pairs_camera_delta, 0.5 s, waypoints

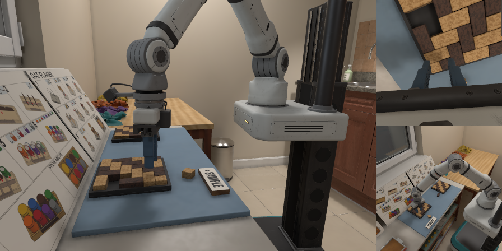R -84 76 554, -1 97 23, 5 -23 97, 31. Camera 278, 1 -97 -23

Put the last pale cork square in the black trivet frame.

position x=+77 y=+0 z=+40 rotation rx=+0.0 ry=+18.4 rz=+4.4
